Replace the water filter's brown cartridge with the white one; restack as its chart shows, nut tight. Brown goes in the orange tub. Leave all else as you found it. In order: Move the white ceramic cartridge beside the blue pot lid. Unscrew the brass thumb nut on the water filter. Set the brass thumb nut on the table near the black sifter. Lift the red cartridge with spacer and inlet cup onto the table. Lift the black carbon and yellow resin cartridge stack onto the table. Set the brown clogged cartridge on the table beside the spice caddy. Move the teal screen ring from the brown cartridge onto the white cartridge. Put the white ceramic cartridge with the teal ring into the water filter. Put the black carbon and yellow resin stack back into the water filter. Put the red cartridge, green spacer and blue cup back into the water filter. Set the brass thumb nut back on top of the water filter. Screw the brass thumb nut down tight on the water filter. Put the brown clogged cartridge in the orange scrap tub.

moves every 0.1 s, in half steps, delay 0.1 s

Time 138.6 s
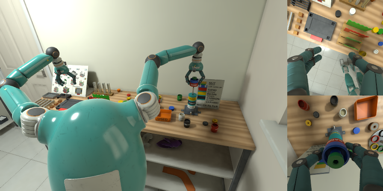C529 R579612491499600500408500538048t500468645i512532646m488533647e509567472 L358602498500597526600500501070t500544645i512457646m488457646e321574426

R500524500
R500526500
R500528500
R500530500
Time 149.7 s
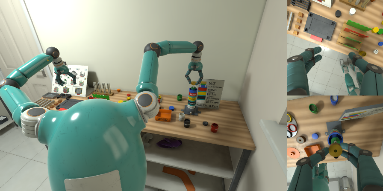C529 R578610491500600500592500461027t500477645i512521647m488521646e509548464 L358602498500597526600500501070t500544645i512457646m488457646e321574427

R504510509
R502506503
hold
R500500500
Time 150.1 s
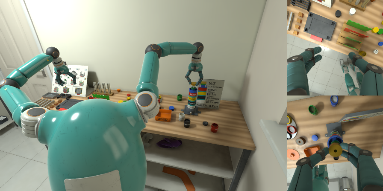C529 R579612492500600500592500461027t500477645i512521647m488521646e510550464 L358602498500597526600500501070t500544645i512457646m488457646e321574427

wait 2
R500502500
R500506500
R500510500
R499510498
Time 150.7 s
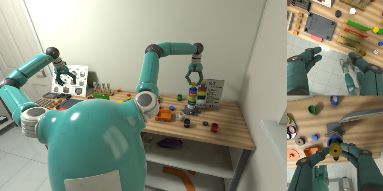C529 R579613492500600500592500461027t500477645i512521647m488521646e510550464 L358602498500597526600500501070t500544645i512457646m488457646e321574427

R499510498
R500508500
hold
hold
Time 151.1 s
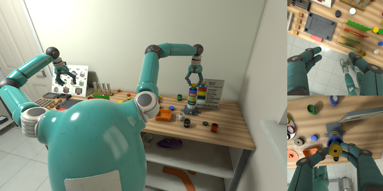C529 R579615492500600500592500461027t500477645i512521647m488521646e510551465 L358602498500597526600500501070t500544645i512457646m488457646e321574426

R500502500500512500500
R500502500500526500500
R500502500500542500500
R500502500501560502500
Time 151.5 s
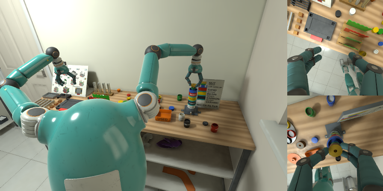C529 R579615492500600500586500449027t500477645i512521646m488521646e509551465 L358602498500597526600500501070t500544645i512457646m488457646e321574427

R500502500501580502500
R500502500500596500500
R500502500498604501500
R500502500501606502500
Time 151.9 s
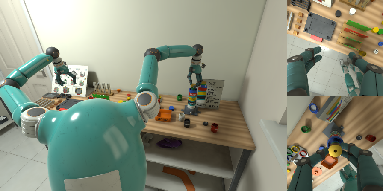C529 R579615492500600500532500405027t500477645i512520646m488521646e508557468 L358602498500597526600500501070t500544645i512457646m488457646e321574427

R499502498501606502500
R499502498500606500500
R499502498500606500500
R497502500501606502500
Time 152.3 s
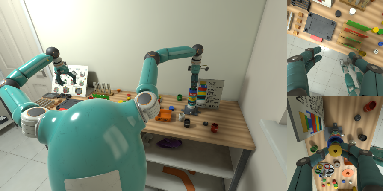C529 R579615492500600500456500410027t500477645i512520646m488520646e508562471 L358602498500597526600500501070t500544645i512457646m488457646e321574427

R499502498501606502500
R499502498500604503500
R499502498498604501500
R499502498500606500500
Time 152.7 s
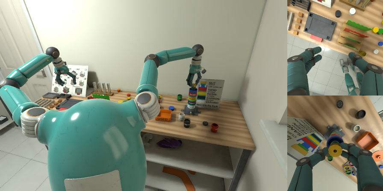C529 R579615492500600500409500458027t500477645i512520646m488520646e508565472 L358602498500597526600500501070t500544645i512457646m488457646e321574426

R497502500500606500500
R497502500501606502500
R499502498501606502500
R499502498500606500500
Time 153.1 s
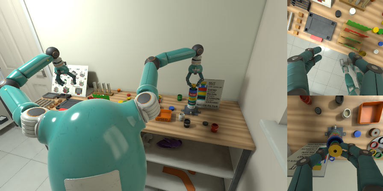C529 R579615492500600500406500534027t500477645i512520646m488520646e508569473 L359602498500597526600500501070t500544645i512457646m488457646e321574427

R497502500500604500500
R497502500501604502500
R497502500501606502500
R499502498500606500500e499494498
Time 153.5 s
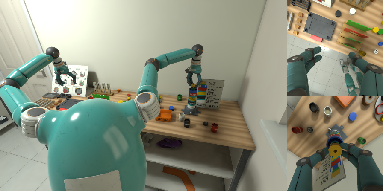C529 R579615492500600500456500590027t500477645i512520646m488521646e508572474 L358602498500597526600500501070t500544645i512457646m488457646e321574427

R498502501500606500500e495488496
R498502501501606502500
R498502501501606502500
R498502501500604500500
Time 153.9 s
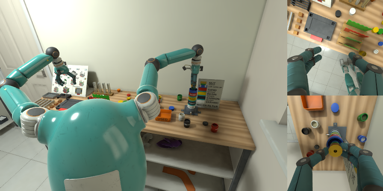C529 R579615492500600500542500591027t500477645i512520646m488521646e508572474 L358602498500597526600500501070t500544645i512457646m488457646e321574426

R498502501500604500500
R498502501500598500500
R498502501500564500500
hold
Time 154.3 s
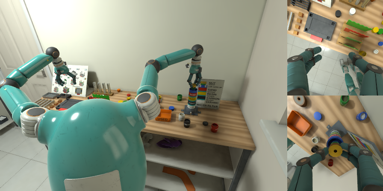C529 R579615492500600500587500550027t500477645i512520646m488521646e509574474 L358602498500597526600500501070t500544645i512457646m488457646e321574426

hold
hold
R500500500500500500500
hold
hold
hold
R500500500
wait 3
R500502500500498500500t500511497i500492498m500493498
R500504500500492500500t500503499i500498499m500498499
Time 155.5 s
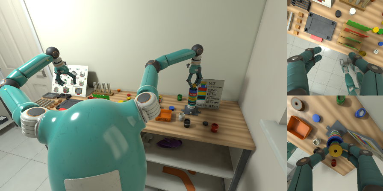C529 R579615492500600500589500546027t500477645i512520646m488521646e509575474 L358602498500597526600500501070t500544645i512457646m488457646e321574426

R500504500500482500500t500499500i500501500m500501500
R500502500500468500500t500498500i500502500m500502500
R500502500500436500500t500497500i500503500m500503500e494474495
R499502498500406500500t500496500i500505500m500504500
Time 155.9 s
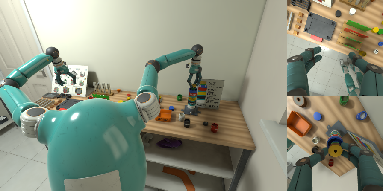C529 R579615492500600500582500557030t500475645i512523646m488522646e509575474 L358602498500597526600500501070t500544645i512457646m488457646e321574426

R499500498500392500500t500494500i500507500m500506500e497470492
R502500499500388500500t500496500i500505500
R502498499500388500500
R500500500499390498500
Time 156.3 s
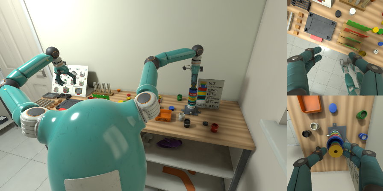C529 R579615491500600500521500598041t500470645i512529647m488528646e508568473 L358602498500597526600500501070t500544645i512457646m488457646e321574426

R500500500499390498500
R500500500500388500500e501476492
R502500499500388500500
R501500502500390500500
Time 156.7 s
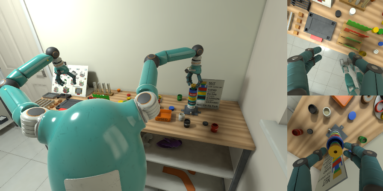C529 R579615491500600500435499576043t500469645i512529647m488529646e508563471 L358602498500597526600500501070t500544645i512457646m488457646e321574426

R501500502499390498500
R501500502499390498500
R500500503500390500500
R498500501500388500500
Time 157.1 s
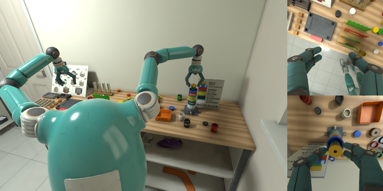C529 R579615491500600500401500515043t500469645i512529647m488529646e508560470 L358602498500597526600500501070t500544645i512457646m488457646e321574426

R500500500499388498500
R500500500500390500500
R500500503500390500500
R500498503500390500500
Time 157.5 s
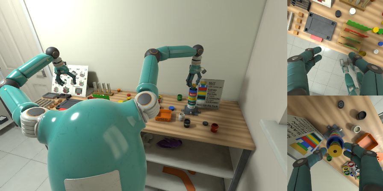C529 R579615492499600500428499430043t500469645i512529647m488529646e509555467 L358602498500597526600500501070t500544645i512457646m488457646e321574426

R498500501499390498500
R499500498500390500500e505468479
R499500498500390500500
R500498500502388499500
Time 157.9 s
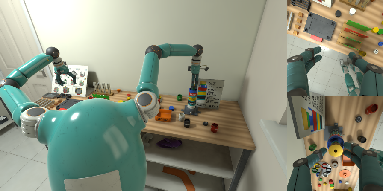C529 R579615492500600500492500400043t500469645i512529647m488529646e510550464 L358602498500597526600500501070t500544645i512457646m488457646e321574426

R500502500499388498500
R500500500499390498500
R498500501500390500500
R499500498500390500500e523468471
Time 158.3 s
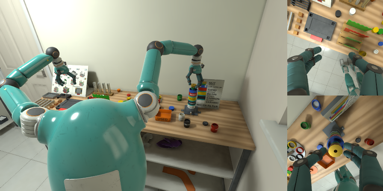C529 R579615492500600500575499433043t500469645i512529647m488529646e514543459 L358602498500597526600500501070t500544645i512457646m488457646e321574426

R500500497500390500500
R499500498500398500500
R500498500500434500500
hold
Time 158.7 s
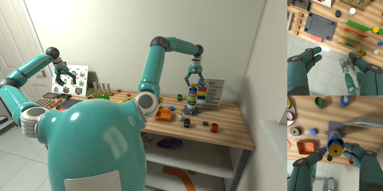C529 R578615492500600500600500503043t500469645i512529647m488529646e518538453 L358602498500597526600500501070t500544645i512457646m488457646e321574426

R500500500
hold
Rt500504500i500496500m500497500
R500500500500502500500t500505500i500495500m500496500
R500500500500506500500t500505500
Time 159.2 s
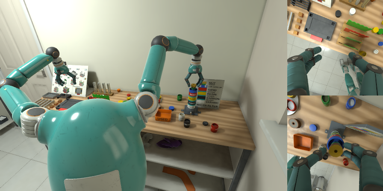C529 R578615492500600500600500507040t500471645i512528647m488528646e518538453 L358602498500597526600500501070t500544645i512457646m488457646e321574426

R500500500500508500500t500505500i500495500m500496500
R500500500500510500500t500505500i500495500m500496500
R500500500500518500500t500505500i500495500
R500500500500530500500t500499500i500499500m500496501
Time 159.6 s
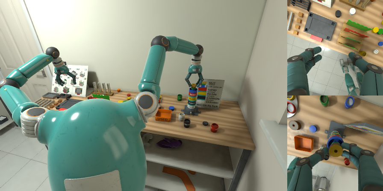C529 R578615492500600500600500501030t500476646i512523647m488524646e518538454 L358602498500597526600500501070t500544645i512457646m488457646e321574426

R500500500500560500500t500499500i500501500m500499501
R500500500500590500500t500506498i500495499m500497499
R498500501500604500500t500513496i500490497m500493497
R500500503500608500500t500516495i500488497m500491497
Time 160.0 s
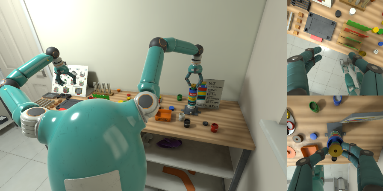C529 R579615492500600500592500460031t500475646i512523647m488523647e515541457 L358602498500597526600500501070t500544645i512457646m488457646e321574426

R501500502501608502500i500488496m500491497
R502500499501608502500
R502500499500608500500t500510497i500491497m500494498
R502500499500608500500
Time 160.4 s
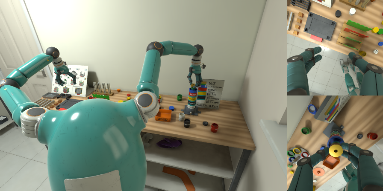C529 R579615492500600500536500407027t500478645i512522647m488522646e512547462 L358602498500597526600500501070t500544645i512457646m488457646e321574426

R500498497500608500500t500511496i500491497m500493498
R500498497500608500500
R500500497500608500500t500512496i500490497
R499500498501610502500t500514495i500489497m500492498
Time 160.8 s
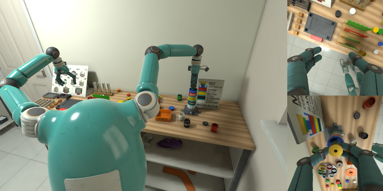C529 R579615492500600500449500414027t500478645i512522646m488522646e509555467 L359602498500597526600500501070t500544645i512457646m488457646e321574426

R498498497501610502500t500515494i500488496m500491497
R499498496500608503500
R498498497498608501500t500516494e499518508
R498498497500608500500i500489497
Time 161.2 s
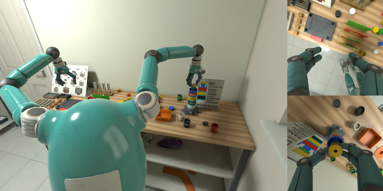C529 R579615492500600500403500477027t500478645i512521646m488521646e508560470 L359602498500597526600500501070t500544645i512457646m488457646e321574426

R498498497500608500500
R498498497501608502500
R498498497501608502500
R496498498501608502500
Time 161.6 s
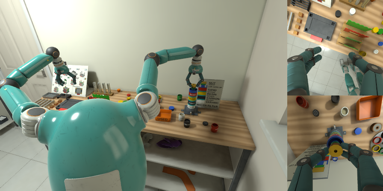C529 R579615492500600500416500554027t500478645i512521646m488521646e508565471 L359602498500597526600500501070t500544645i512457646m488457646e321574426

R496498498500610500500
R496498498500610500500
R497498500501608502500
R497498500501608502500
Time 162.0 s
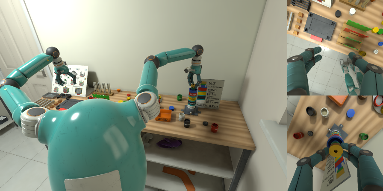C529 R579615491501600500471500596027t500478645i512522647m488522646e507568473 L359602498500597526600500501070t500544645i512457646m488457646e321574426

R497498500501608502500
R497498502500608500500t500510497i500491497m500494498
R497496502500608500500
R498496501500602500500
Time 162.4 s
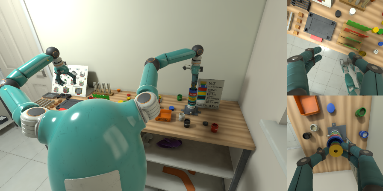C529 R579615491500600500556500583027t500478645i512522647m488522646e508573474 L359602498500597526600500501070t500544645i512457646m488457646e321574426

R498498501500564500500t500512496i500490497m500492498
R498498501500524500500t500510496i500491497m500494498
hold
Rt500512496i500490497m500492498
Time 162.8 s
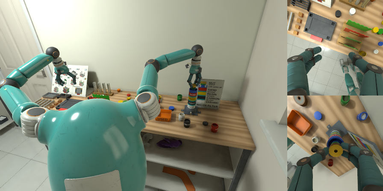C529 R579615492500600499583500555027t500478645i512522647m488522646e508574474 L359602498500597526600500501070t500544645i512457646m488457646e321574426

Rt500510497i500492497m500494498
R500496500502498499500t500503499i500497499m500498499
R500496500502494499500t500499500i500501500m500501500
R498498501500482500500t500498500i500502500m500502500
R500498500500466500500t500497500i500503500m500504500
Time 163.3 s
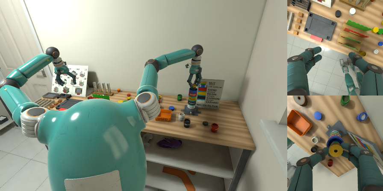C529 R579615492501600500582499557029t500477645i512523647m488523646e508573474 L358602498500597526600500501070t500544645i512457646m488457646e321574426

R500500500500436500500t500496500i500504500m500504500e499484496
R500500497500410500500t500494500i500506500m500506500
R500500497498396501500m500504500
R502502499497392500500i500503500
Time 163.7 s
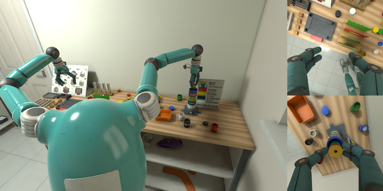C529 R578615492500600501550499587038t500472645i512527647m488527646e508571473 L358602498500597526600500501070t500544645i512457646m488457646e321574426

R503500500499390498500
R502500499500390500500
R500500500500392500500e500476493
R500498500500392500500
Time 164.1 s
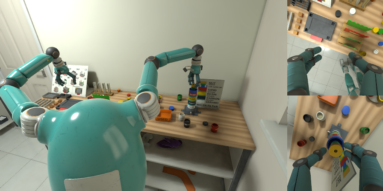C529 R579615491500600500463500593043t500469645i512530647m488530646e508567472 L358602498500597526600500501070t500544645i512457646m488457646e321574426

R500498500500390500500
R501500502500390500500
R501500502499392498500
R501500502499392498500
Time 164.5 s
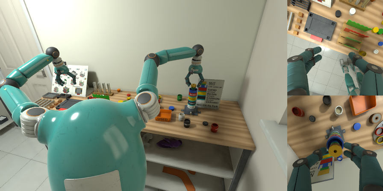C529 R579615491499600500411499546043t500469645i512530647m488530646e508564471 L358602498500597526600500501070t500544645i512457646m488457646e321574426

R500500503500392500500e502474489
R500498503500390500500
R500500500500390500500
R500500500500392500500
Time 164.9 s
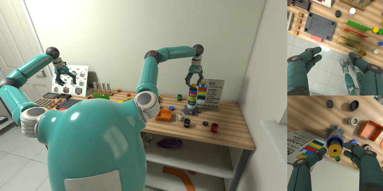C529 R579615492500600500405500468043t500469645i512530647m488530646e509559469 L358602498500597526600500501070t500544645i512457646m488457646e321574426

R500500500500392500500
R500500503499392498500e504472485
R498500501500392497500
R498498501502392499500
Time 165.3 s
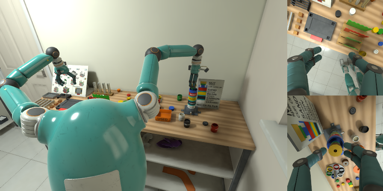C529 R579615492500600499457499410043t500469645i512530647m488530646e510554466 L358602498500597526600500501070t500544645i512457646m488457646e321574426

R499500498500392500500
R500500500500390500500
R500500500500390500500
R500498500499392498500e517468475 Le500498500
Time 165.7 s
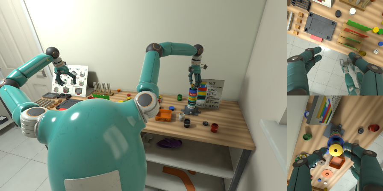C529 R579615492500600500535500406043t500469645i512530647m488530646e511548463 L358602498500597526600500501070t500544645i512457646m488457646e321574426

R499498498499392498500
R499500498500392500500
R500500500500392500500
R500500500500398500500
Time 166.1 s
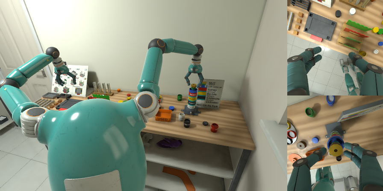C529 R578615492500600500595500470043t500469645i512530647m488530646e516540456 L358602498500597526600500501070t500544645i512457646m488457646e321574426

R500500500500436500500
hold
R500500500500496500500
hold
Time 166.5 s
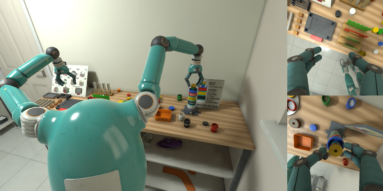C529 R579615492500600500600500508043t500469645i512530647m488530646e518538454 L358602498500597526600500501070t500544645i512457646m488457646e321574426

hold
R500500500500504500500t500504500i500495500m500497500
R500500500500506500500t500505500m500496500
R500500500500508500500i500495500
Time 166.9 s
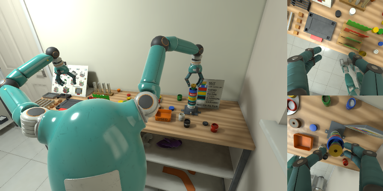C529 R579615492500600500600500508043t500470645i512529647m488530646e518538454 L358602498500597526600500501070t500544645i512457646m488457646e321574426

R500500500500512500500t500505500i500495500m500496501
R500500500500518500500t500505500i500495500m500496501
R500500500500530500500t500505500i500495500m500496500
R500500500500560500500t500499500i500498500m500494500
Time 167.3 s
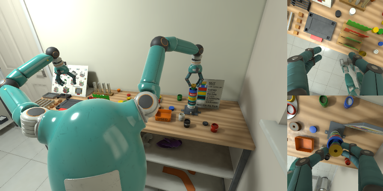C529 R579615492500600500600500496030t500476646i512523647m488524647e517539455 L358602498500597526600500501070t500544645i512457646m488457646e321574426

R500500500500590500500t500499500i500500499m500494500
R500500500500606500500t500504499i500496499m500497499
R498500501500608500500t500512497i500492498m500495498
R500500503500608500500t500516495i500489497m500492497
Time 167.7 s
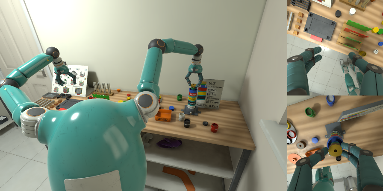C529 R579615492500600500576500435030t500476646i512522647m488522647e513544460 L359602498500597526600500501070t500544645i512457646m488457646e321574426

R501500502501608502500t500512496i500490497m500492497
R500500500501608502500
R500500500500610500500
R500500500500610500500
